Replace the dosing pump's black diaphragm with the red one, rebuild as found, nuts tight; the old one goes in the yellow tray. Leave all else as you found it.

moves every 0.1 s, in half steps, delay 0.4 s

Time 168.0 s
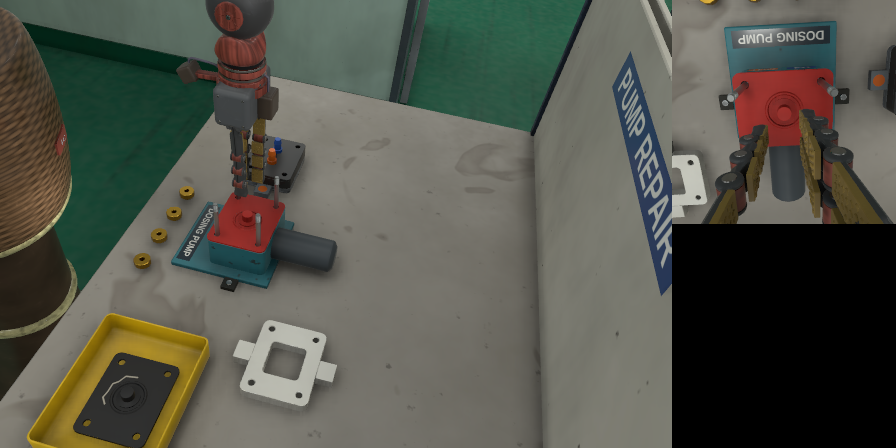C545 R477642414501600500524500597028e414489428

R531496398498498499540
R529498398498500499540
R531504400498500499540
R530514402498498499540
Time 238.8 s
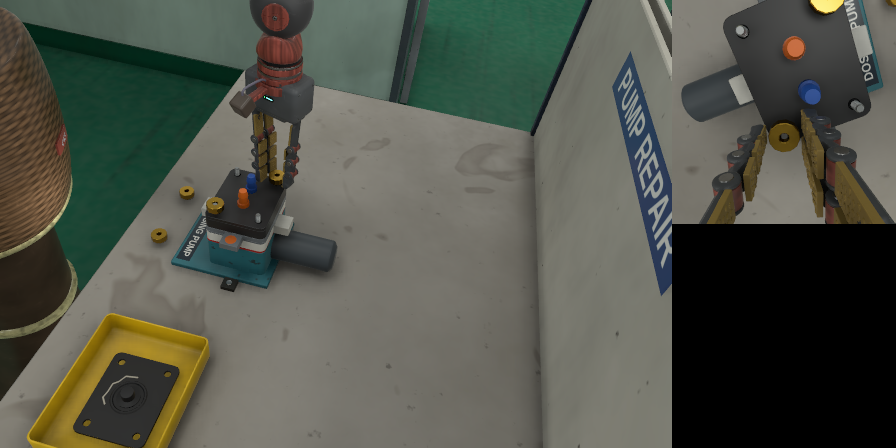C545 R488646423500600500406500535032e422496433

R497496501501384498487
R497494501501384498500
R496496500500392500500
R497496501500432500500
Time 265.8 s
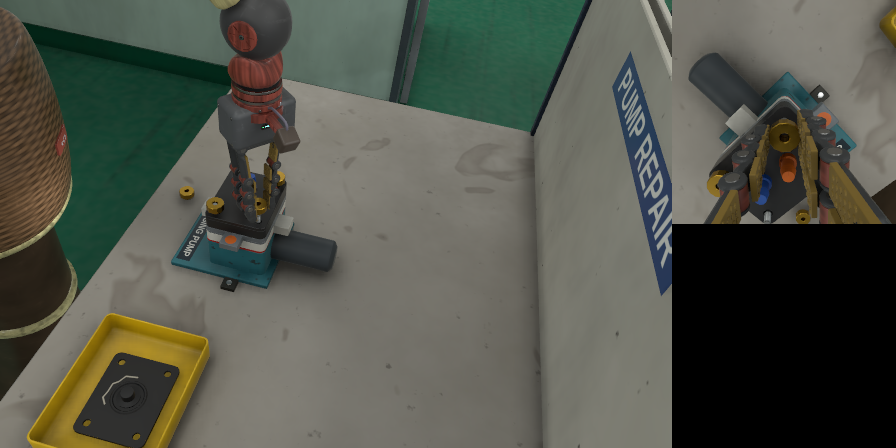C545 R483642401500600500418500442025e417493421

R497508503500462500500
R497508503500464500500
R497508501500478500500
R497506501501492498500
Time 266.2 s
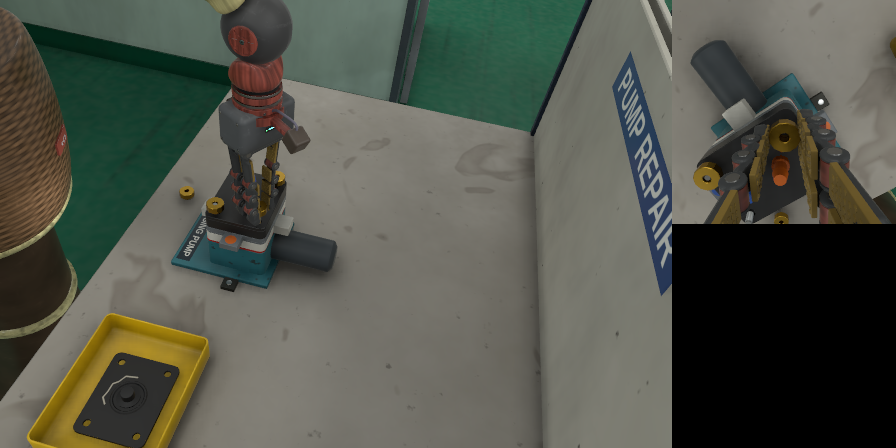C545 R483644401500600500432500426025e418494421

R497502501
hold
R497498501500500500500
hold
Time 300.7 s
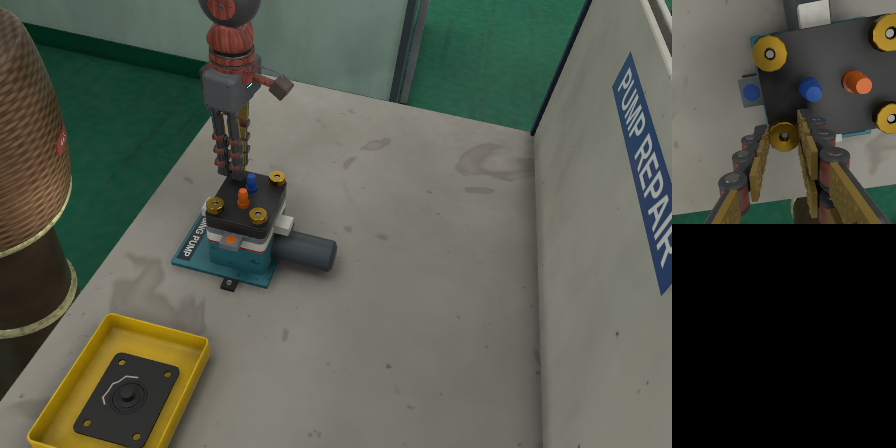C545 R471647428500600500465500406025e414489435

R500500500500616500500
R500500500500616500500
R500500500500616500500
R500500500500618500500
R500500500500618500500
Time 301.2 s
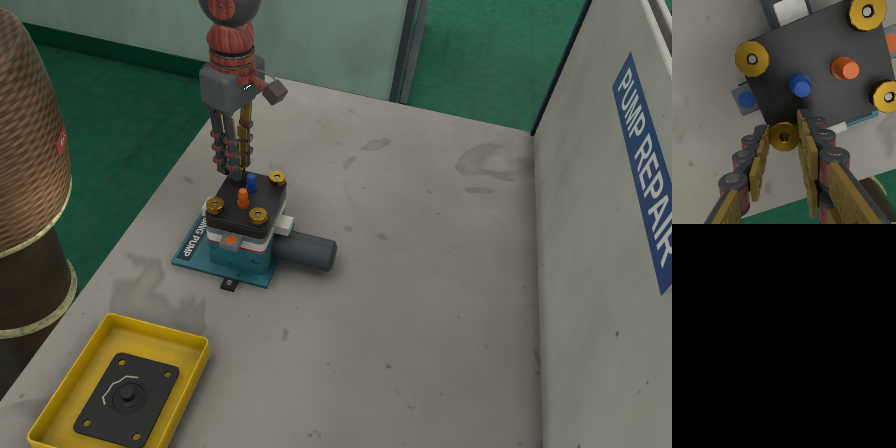C545 R471647428500600500438500422025e414489435

R500500500500618500500
R501500498500616500500
R499500497500616500500
R499500497500618500500
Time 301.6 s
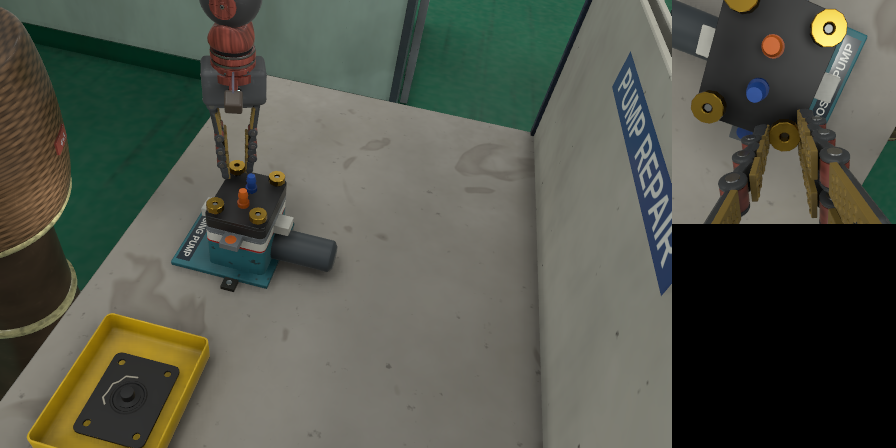C545 R472647428500600500400500504025e415490435

R499498497500618500500
R499498497500618500500
R499498497500616500500
R499498497500616500500
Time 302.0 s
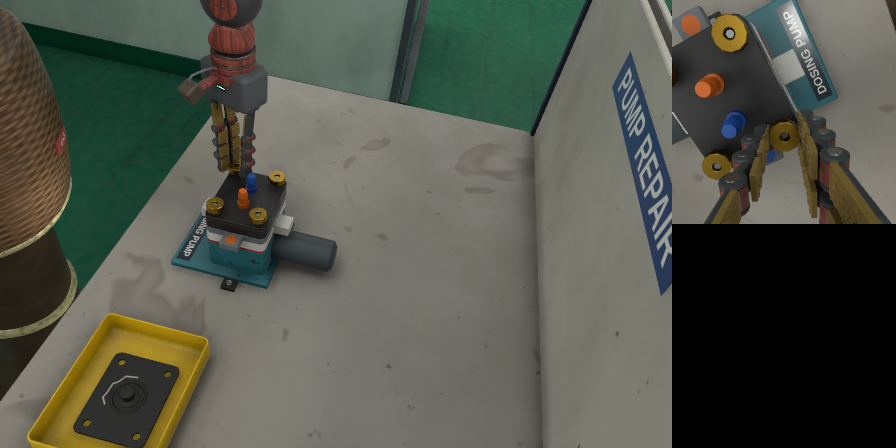C545 R472647428500600500428500569025e415490435

R499498497500618500500
R498498499500618500500
R498498499500618500500
R498498499500616500500
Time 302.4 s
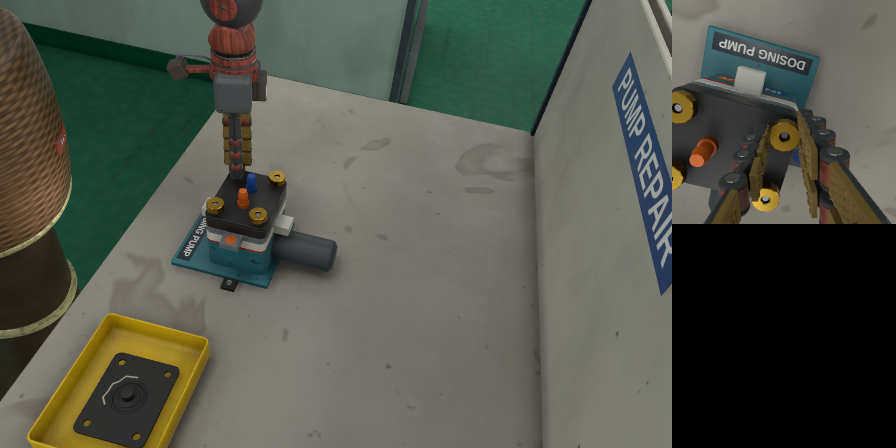C545 R472647428500600500513500599025e415490435

R498498499500616500500
R498498499500616500500
R498498499500616500500
R498498499500614500500
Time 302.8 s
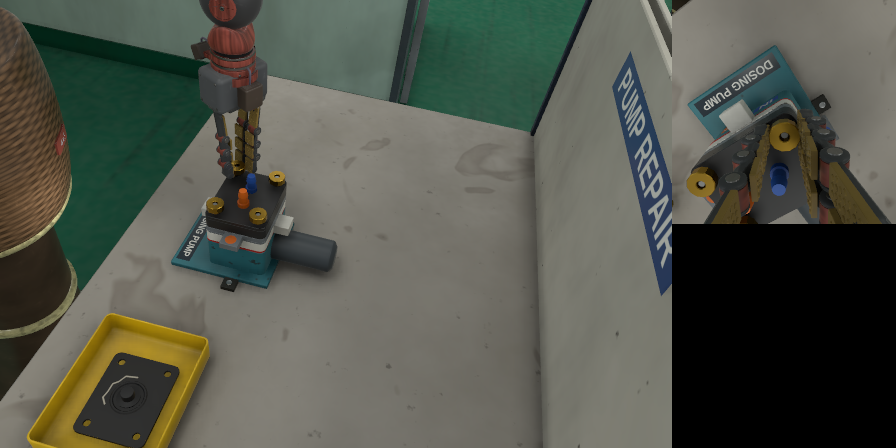C545 R471647427500600500583500556025e415490435

R498498499500614500500
R498498499500616500500
R498498499500616500500
R498498499500616500500
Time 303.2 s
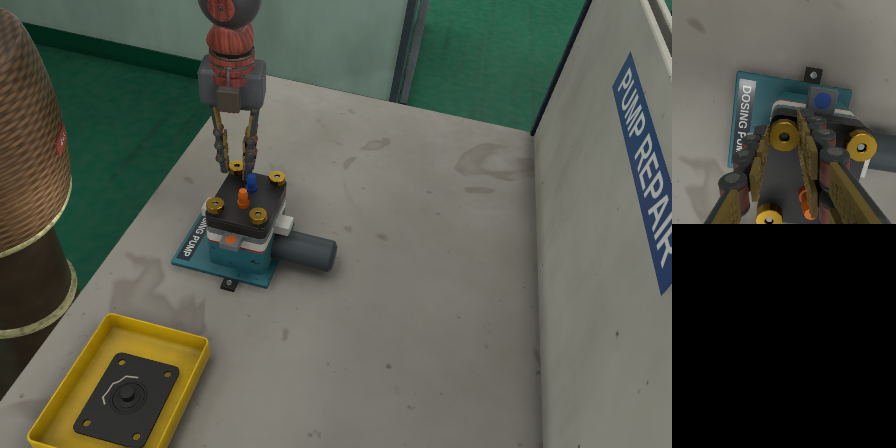C545 R471647428500600500597500477025e415490435

R498498499500608500510
R498498499500568500507
R498498499500526500500
hold
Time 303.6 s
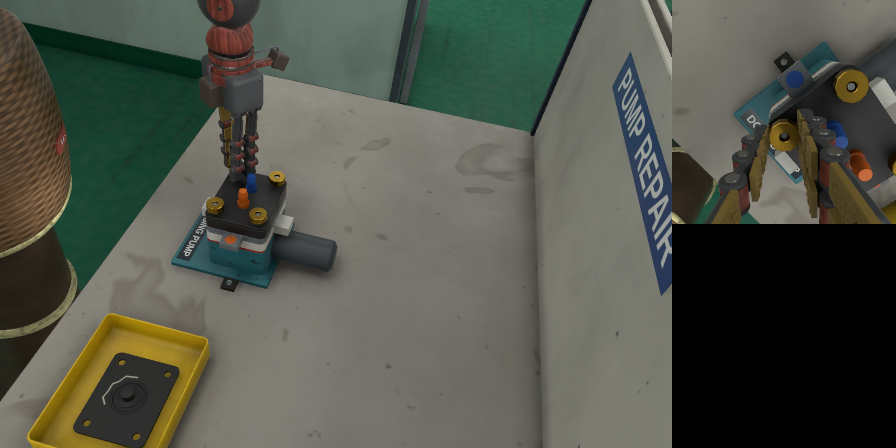C545 R471647428501600500557500418025e414490435

hold
hold
hold
hold
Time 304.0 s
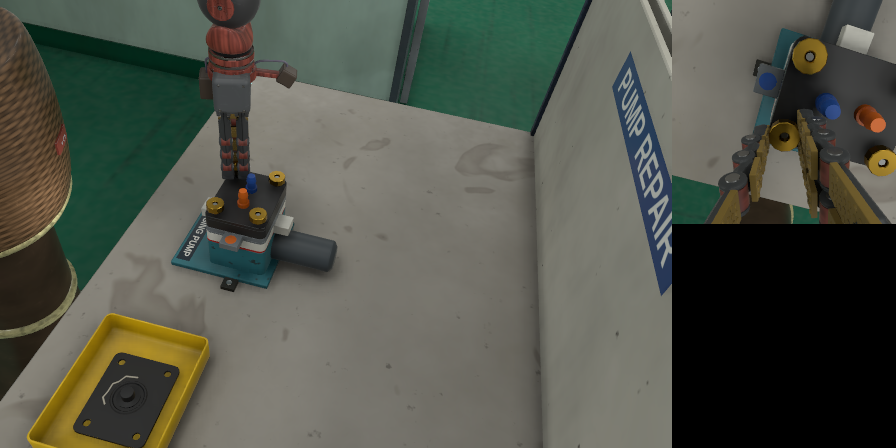C545 R471647428501600500509500400025e414490435

hold
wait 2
R497496501
hold
hold
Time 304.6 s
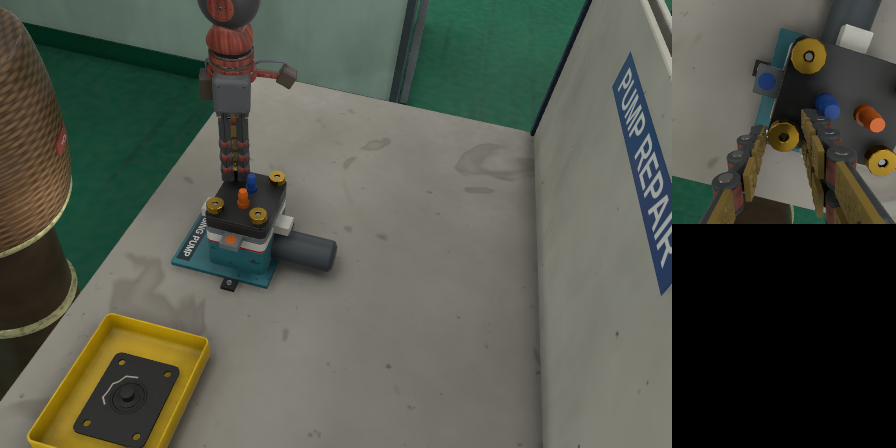C545 R471647428500600500509500400032e414490435

hold
R497498501500454500500
R497496501500408500500
R498496499500386500500
R498496499500384500500
R496496499500384500500
R496496499500386500500
R498496499500386500500
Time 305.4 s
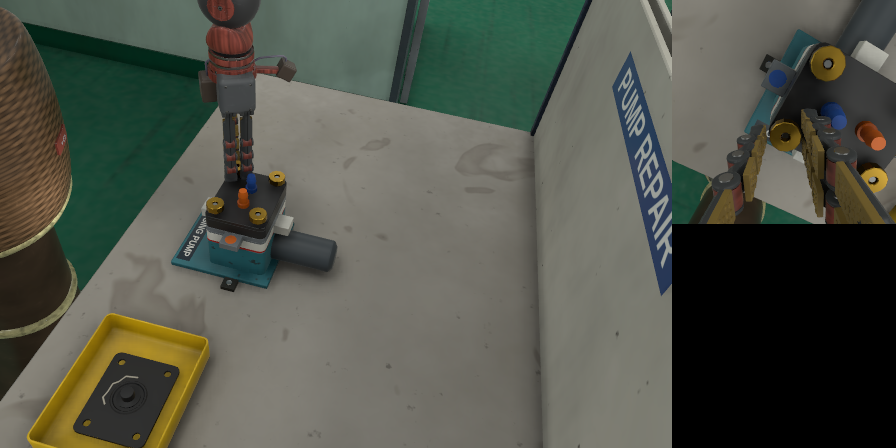C545 R471647428500600500549500413032e414489435

R498496499500386500500
R498496499500384500500
R498496499500384500500
R497498501500386500500
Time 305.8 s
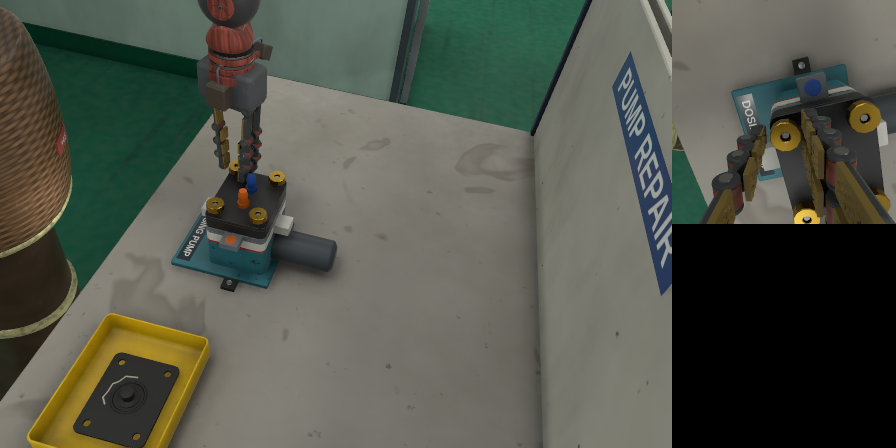C545 R471647428500600500595500468032e414489435

R497496501500386500500
R498496499500384500500
R498496499500384500500
R498498499500386500500
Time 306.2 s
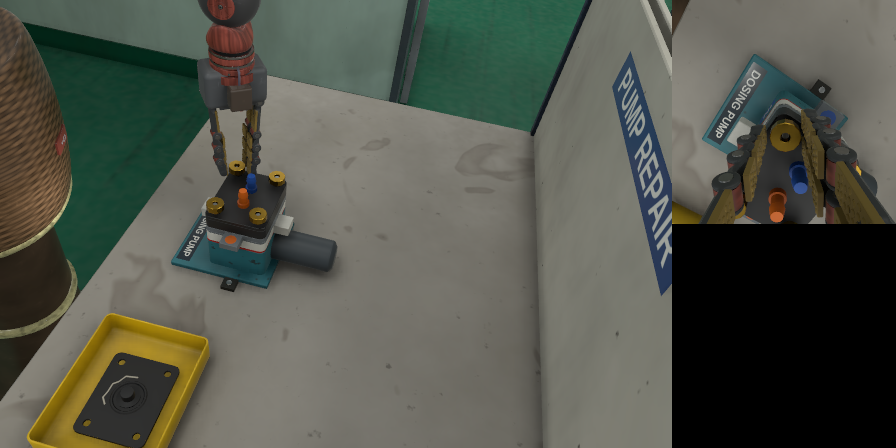C545 R471646428500600500582500557032e414489435

R498496499500386500500
R500496500500386500500
R500496500500384500500
R497496501500384500500
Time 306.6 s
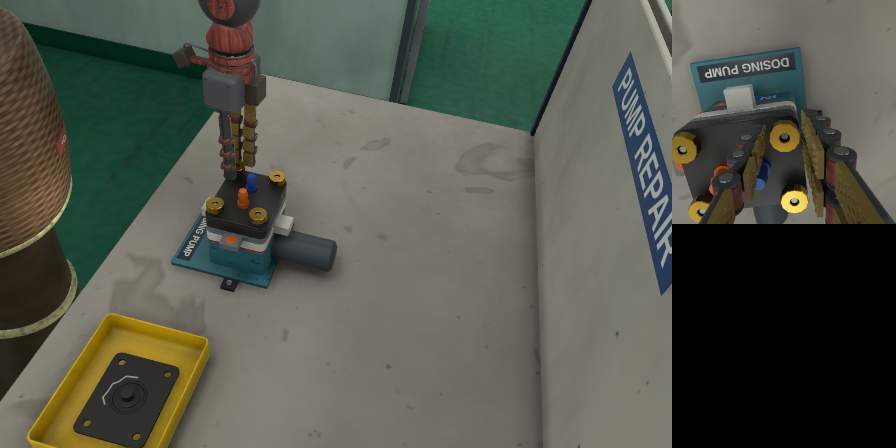C545 R471646428500600500513500599032e414489435

R497496501500386500500
R497496501500386500500
R498496499500384500500
R500496500501384498500
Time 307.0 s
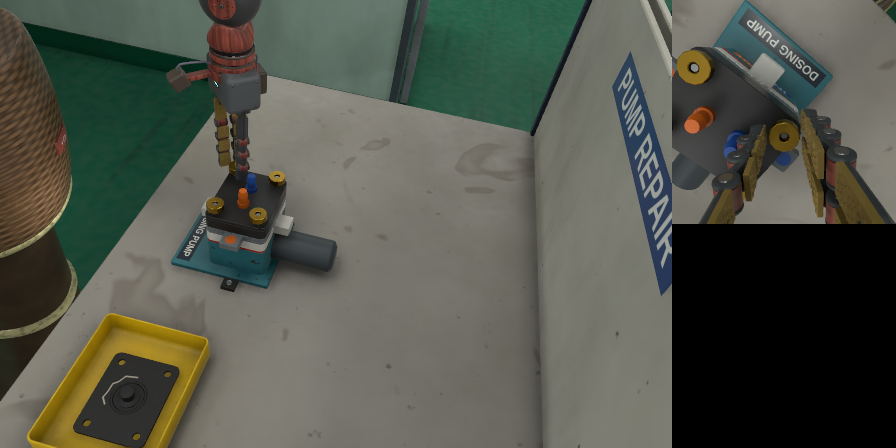C545 R471646428500600500444500583032e414489435

R500496500501386498500
R497496501500386500500
R496496500500384500487
R497496501500384500500
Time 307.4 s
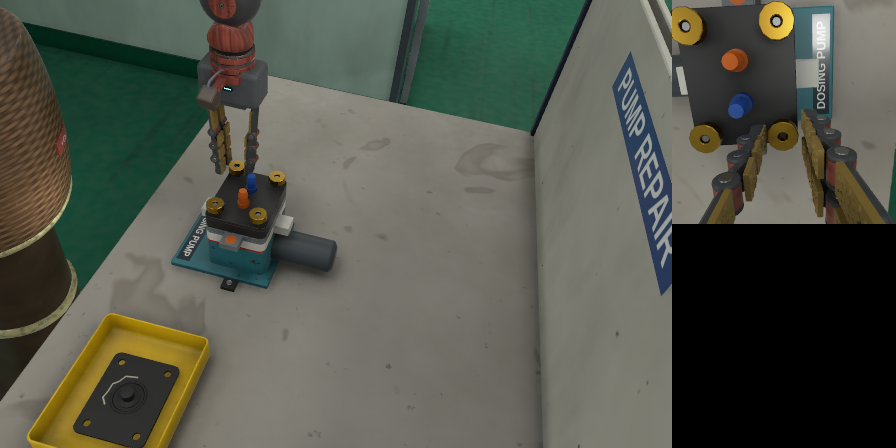C545 R471646428500600500400500503032e414489435

R498496499500394500500
R498498499500432500500
hold
R498496499500496500500
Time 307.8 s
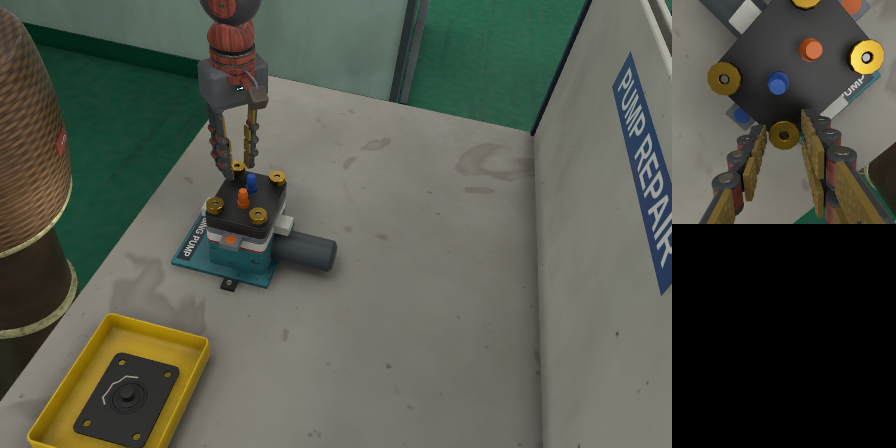C545 R471646428500600500430500428032e414489435

hold
hold
R497496501501500498493
hold
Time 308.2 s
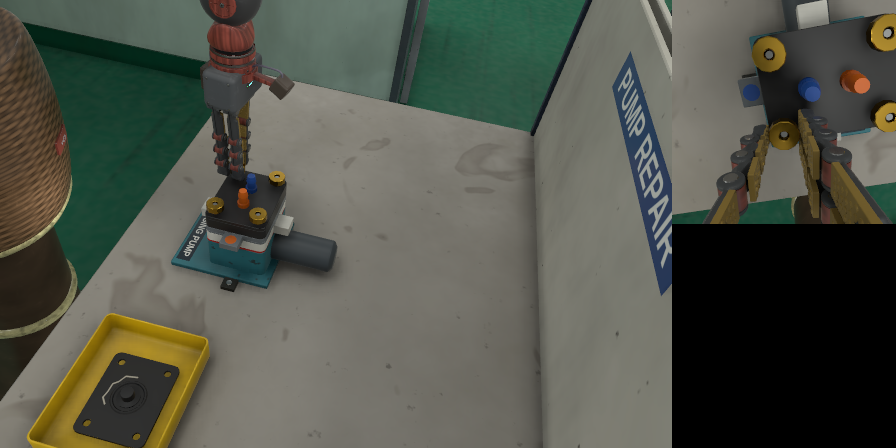C545 R471646428500600500464500407026e414489435

R497496501500500500500
hold
hold
R496496500500546500500
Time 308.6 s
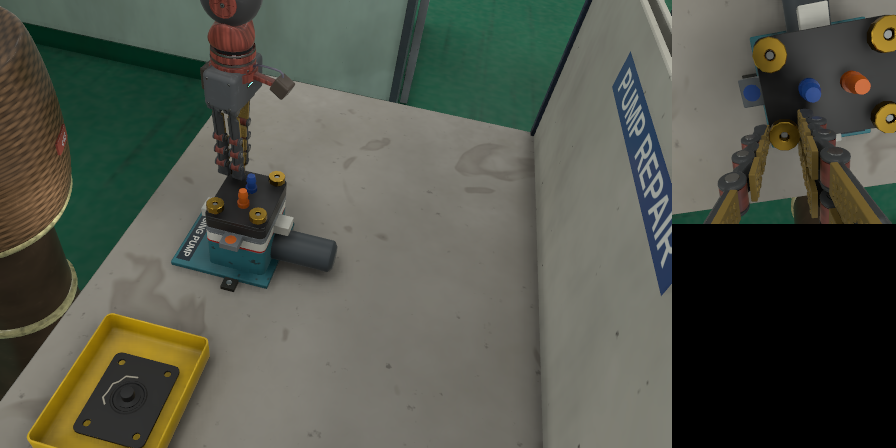C545 R472646428500600500465500406025e414489435

R497496501500592500500
R497496501500614500500
R497496501500614500500
R497496501500616500500
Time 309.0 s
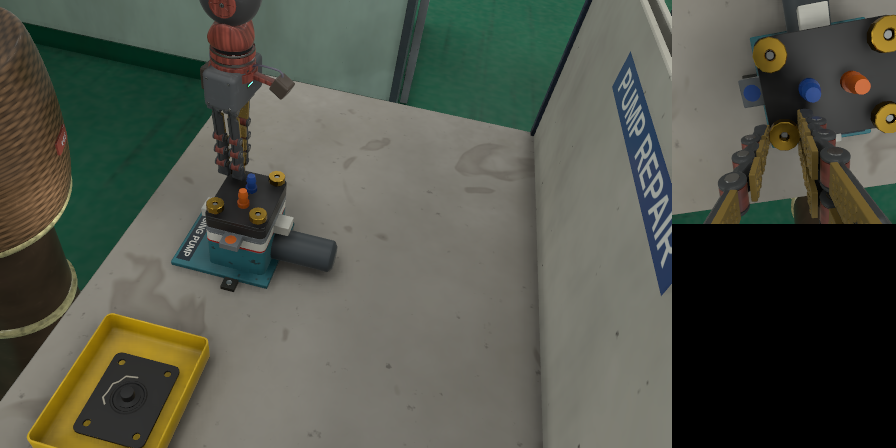C545 R472646428500600500462500407025e414489435

R497496501500616500500
R497496501500616500500
R497496501502614501500
R497496501502614501500
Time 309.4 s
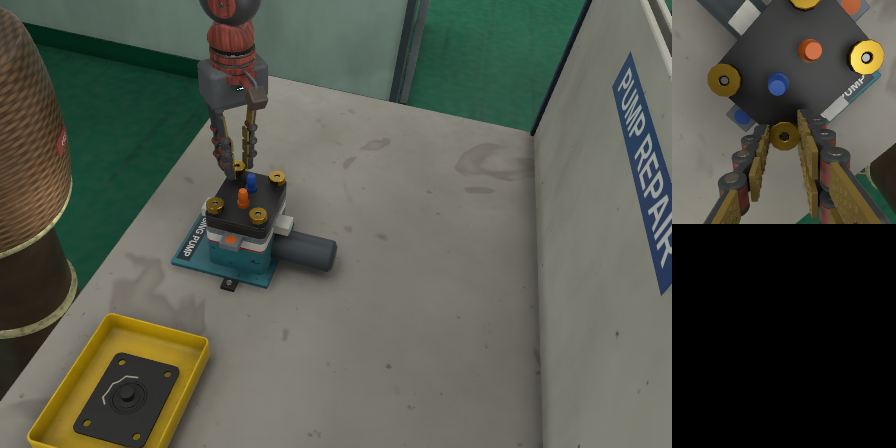C545 R472646428500600500407500463025e414489435

R497496501500616500500
R497496501500616500500
R497496501500616500500
R497496501500614500500
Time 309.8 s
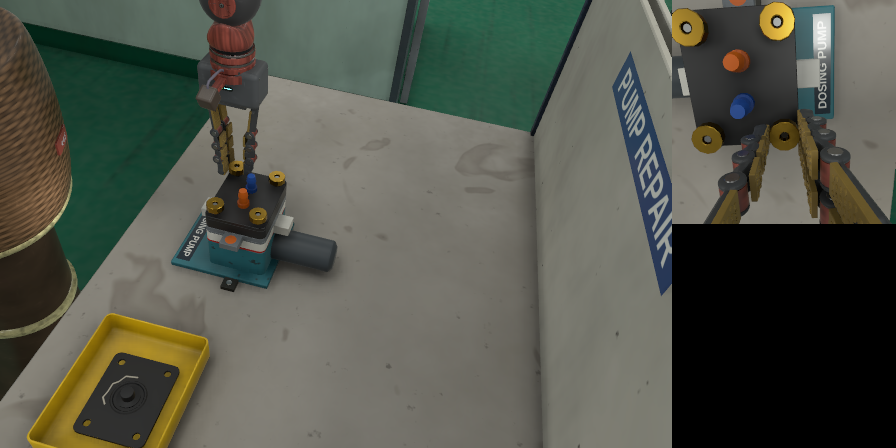C545 R472646428500600500410500544025e414489435

R497496501500614500500
R497496501500616500500
R497496501500616500500
R497496501500616500500
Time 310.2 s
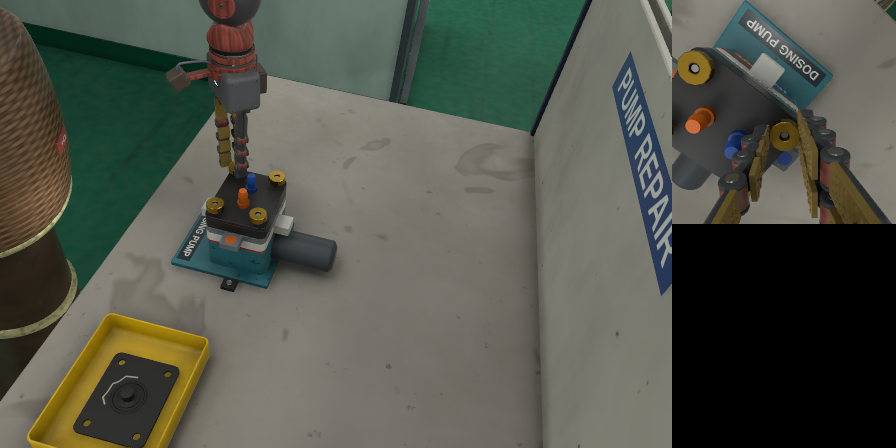C545 R471646428500600500463500593025e414489435

R497496501500614500500
R497496501500614500500
R497496501500616500500
R498496499500616500500
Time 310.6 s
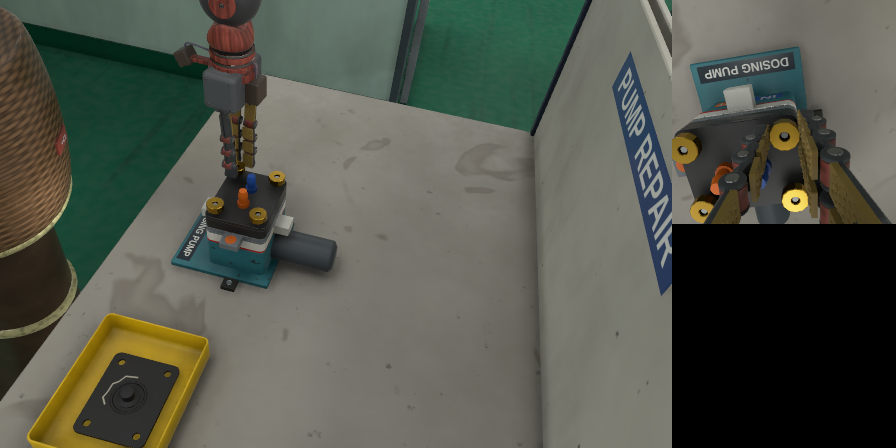C545 R471646428500600500544500590025e414489435

R498496499500616500500
R498496499500614500500
R498496499500614500500
R498496499500616500500
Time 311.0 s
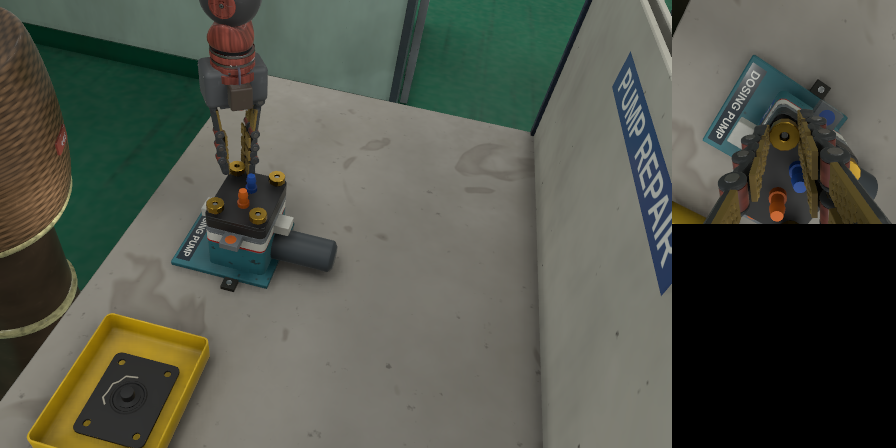C545 R471646428500600500598500518025e414489435

R498496499500616500500
R498496499500614500500
R498496499500608500510
R498496499500570500507
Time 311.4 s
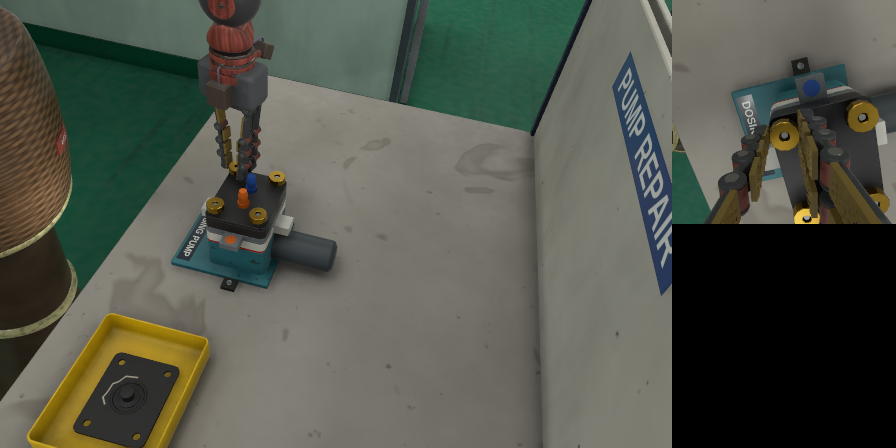C545 R471646428500600500580500440025e414489435

hold
hold
hold
R497498501
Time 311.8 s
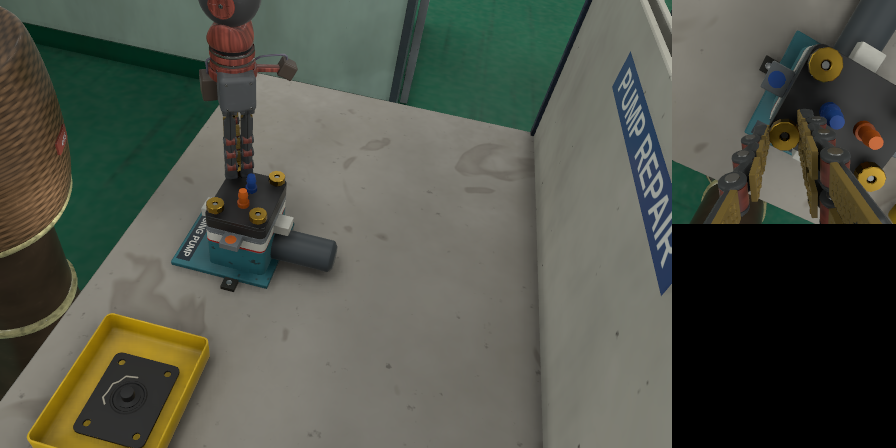C545 R472646428501600500514500401025e414489435

hold
hold
hold
R496498499500454500500
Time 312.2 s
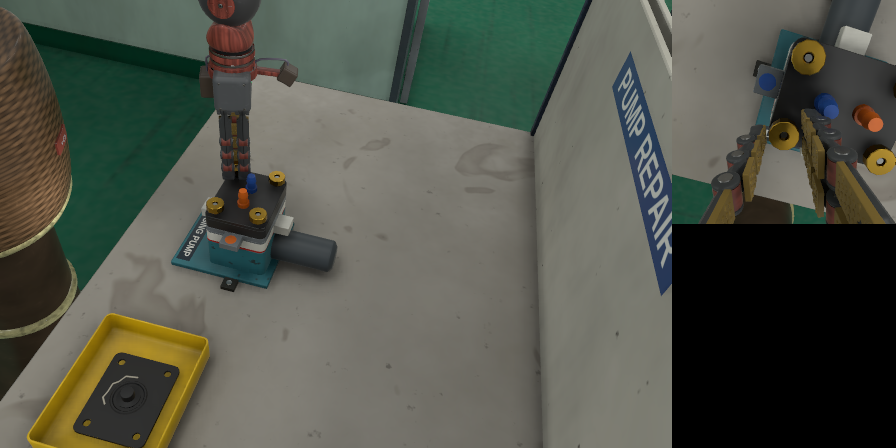C545 R472646428500600500509500400032e414489435

R496496499500408500500
R498496499500386500500
R497496501500386500500
R497498501500386500500
R498498499500386500500
R498498499500384500500
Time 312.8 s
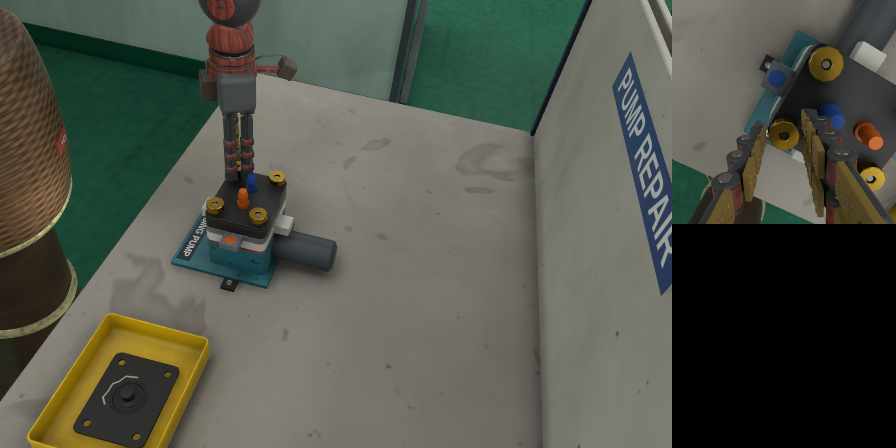C545 R471646428500600500549500413032e414489435

R498496499500384500500
R498496499500384500500
R498496499500386500500
R497498501500386500500
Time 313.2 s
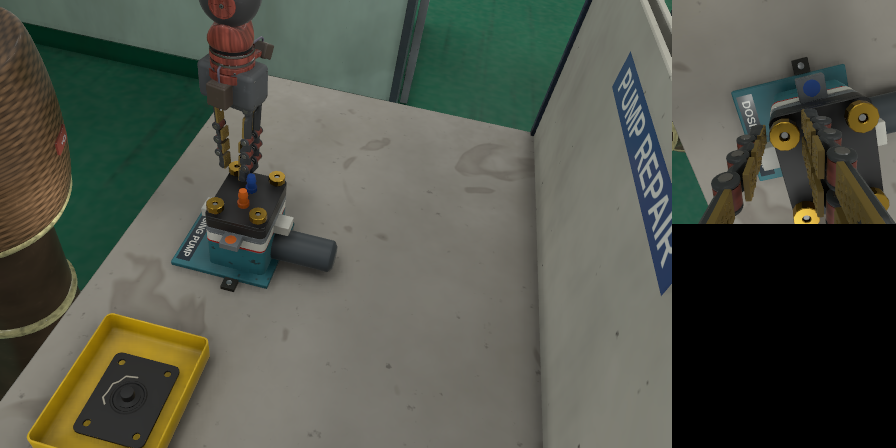C545 R471646428500600500595500467032e414489435

R497498501500386500500
R498496499502384501500
R498496499502384501500
R498496499501386498500
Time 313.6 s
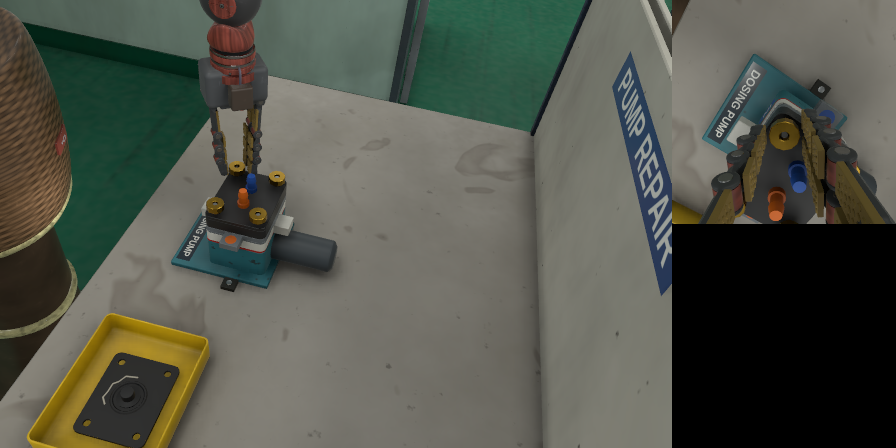C545 R471646428500600500582500557032e414489435

R498498499501386498500
R498496499500384500500
R498498499500384500500
R500498500500386500500
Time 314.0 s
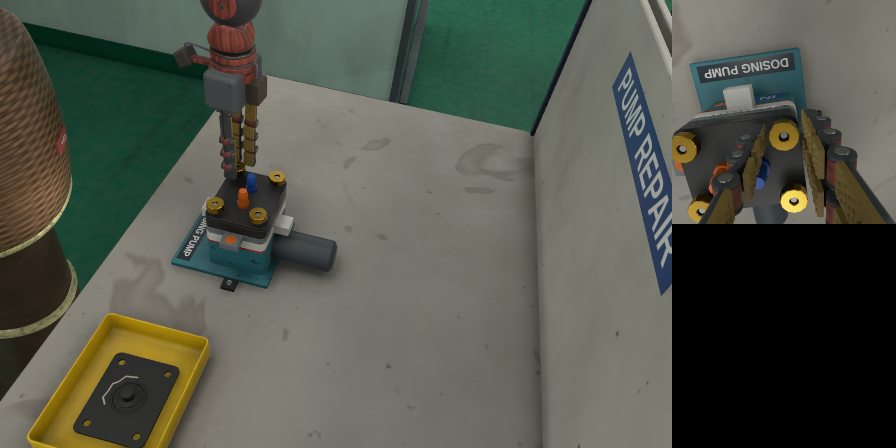C545 R471646428500600500513500599032e414489435

R497498501501386498500
R497496501501384498500
R498496499498384499500
R498496499498386499500
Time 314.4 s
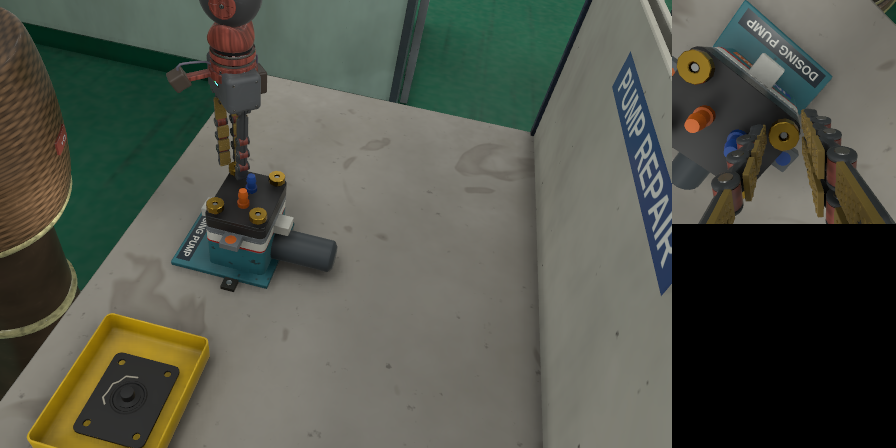C545 R471646428500600500443500582032e414489435

R497496501500386500500
R497496501500386500500
R497498501500384500487
R497498501500384500500
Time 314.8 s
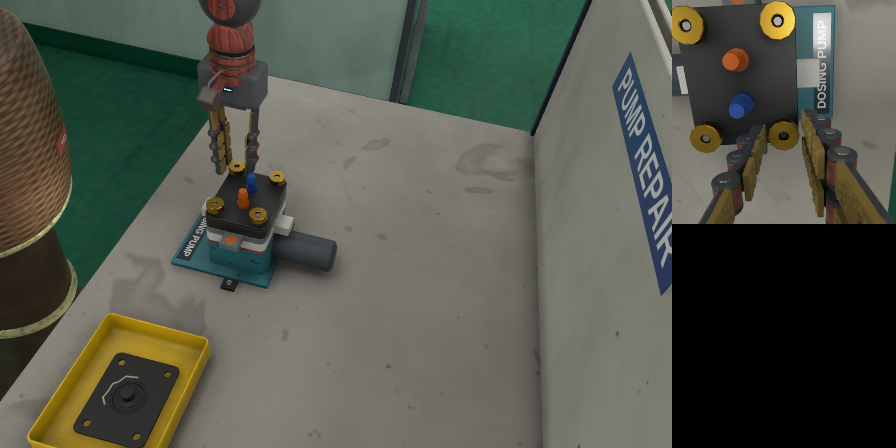C545 R472646428500600500400500503032e414489435

R497498501500392500500
R498496499501432498500
R498496499502474501500
hold
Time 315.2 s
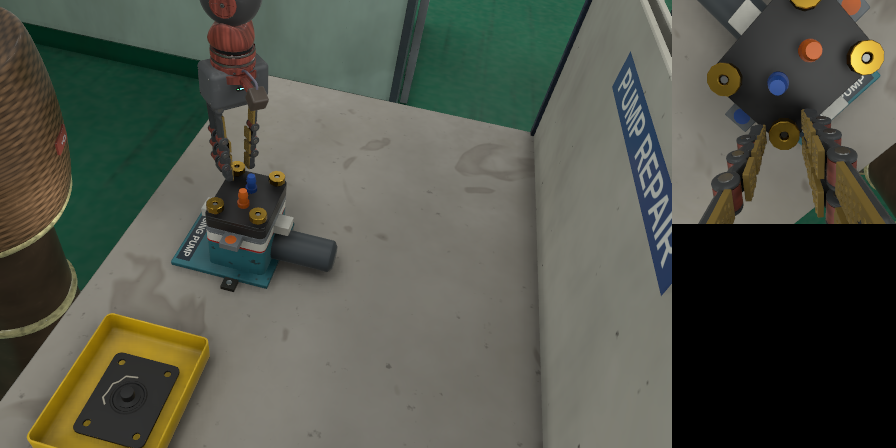C545 R471646428500600500430500428032e414489435

R498496499500500500492
hold
R498496499500500500504
R498496499500500500500
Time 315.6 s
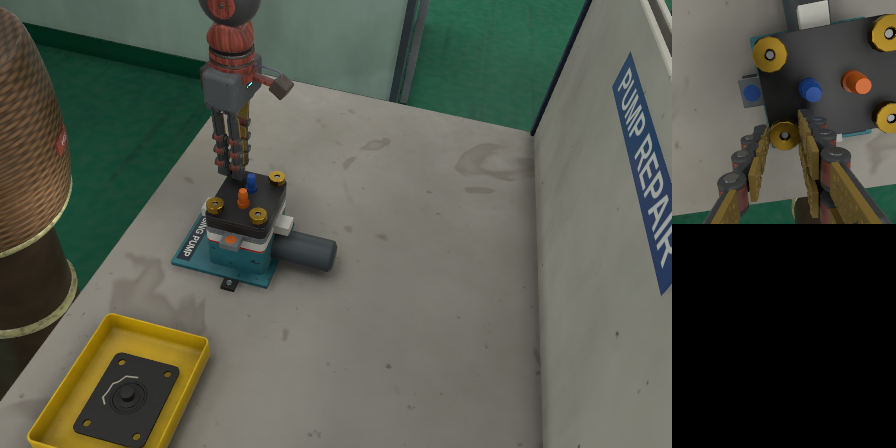C545 R472646428500600500465500406026e414489435

hold
hold
R498496499500546500500
R498496499500594500500
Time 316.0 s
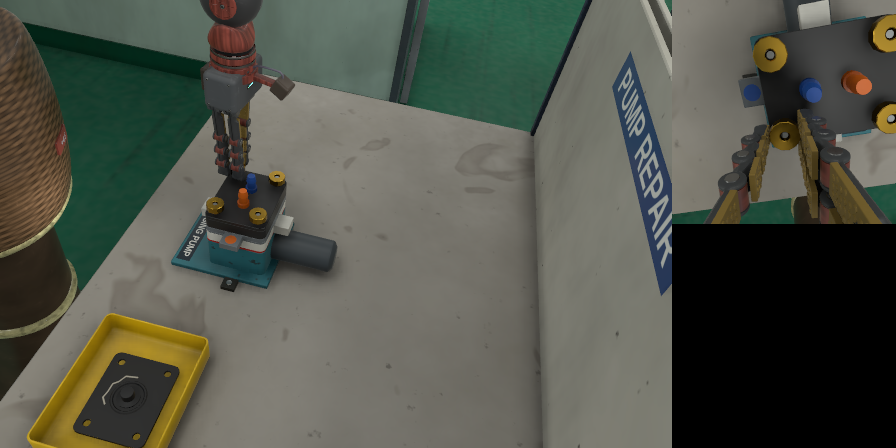C545 R472646428500600500465500406025e414489435

R498496499500614500500
R496496499500614500500
R496496499500614500500
R496496500500616500500
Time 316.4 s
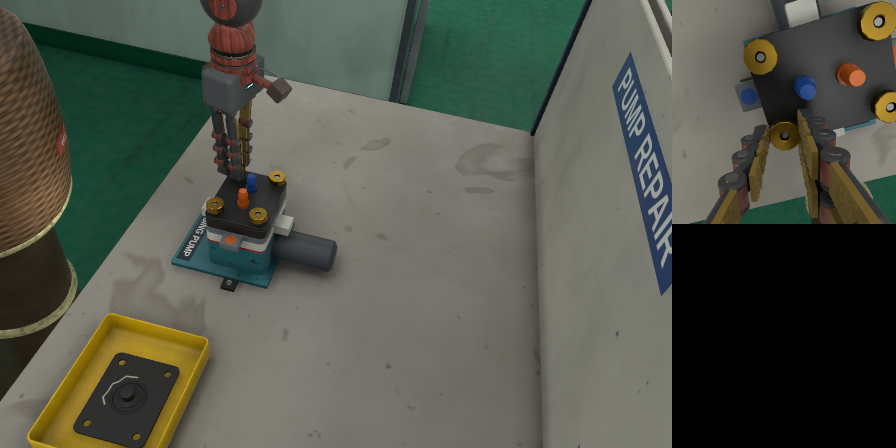C545 R472646428500600500437500422025e414489435

R496496500500616500500
R496496500499616502500
R496496500499614502500
R496496500500614500500
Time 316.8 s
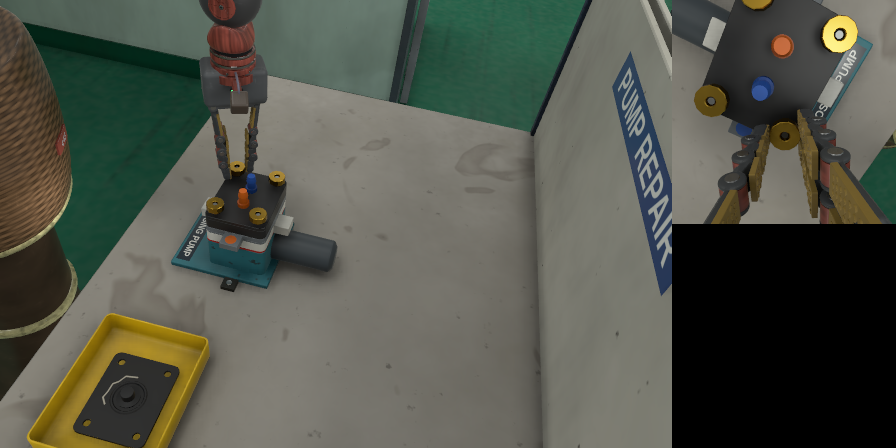C545 R472646428500600500400500494025e414489435

R496496500500616500500
R497496501500616500500
R497496501500616500500
R497496501500616500500
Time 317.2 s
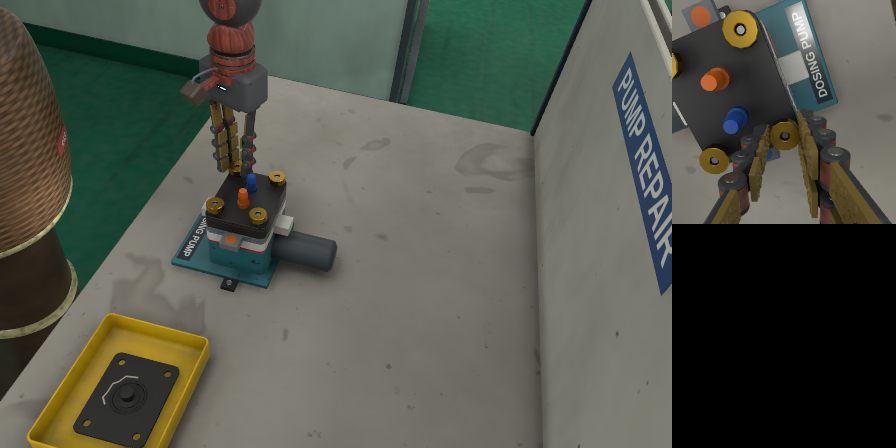C545 R472646428501600500428500570025e414489435

R497496501502614501500
R497496501502614501500
R497496501500616500500
R497496501500616500500
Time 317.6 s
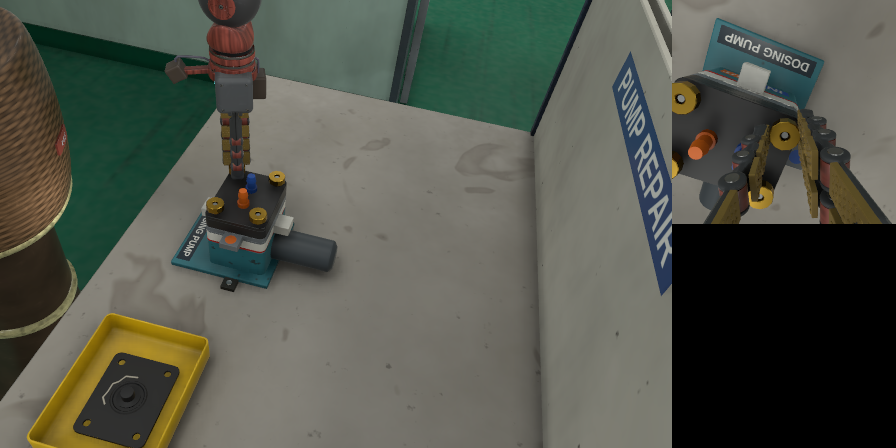C545 R472646427500600500493500600025e414489435

R497496501500616500500
R497496501500616500500
R497496501500614500500
R499496502500614500500
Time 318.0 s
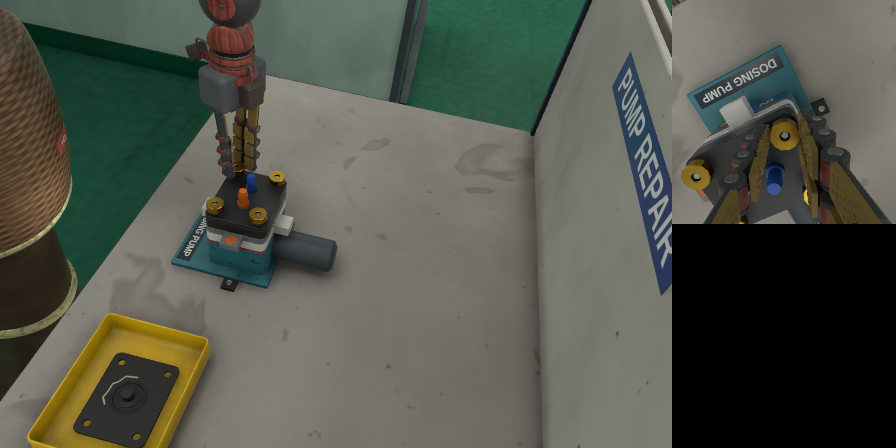C545 R471646428500600500569500572025e414489435

R499496502500616500500
R499496502500616500500
R497496501500614500500
R498496499500614500500
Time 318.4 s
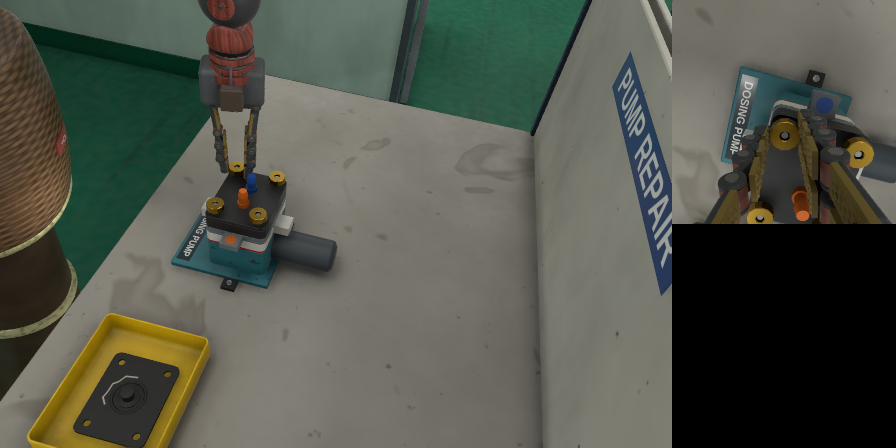C545 R471646428500600500600500498025e414489435

R498498499500616500500
R498498499500608500510
R498496499500568500507
R498496499500526500500
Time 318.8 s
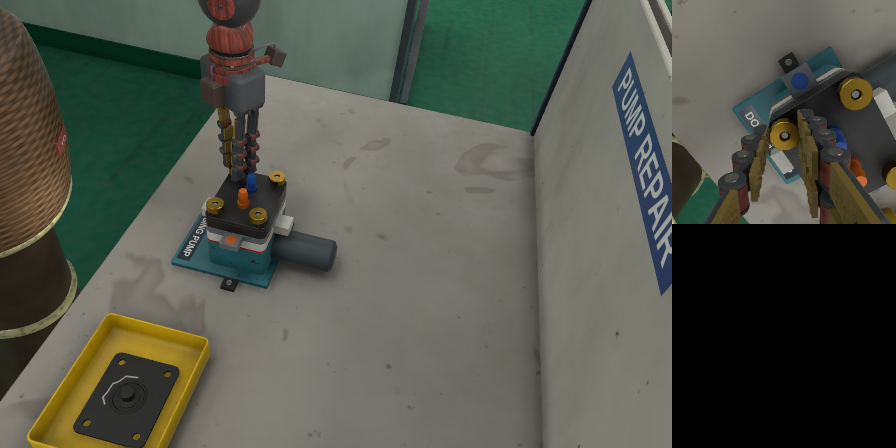C545 R471647428500600500565500424025e414489435

hold
hold
R497498501
hold
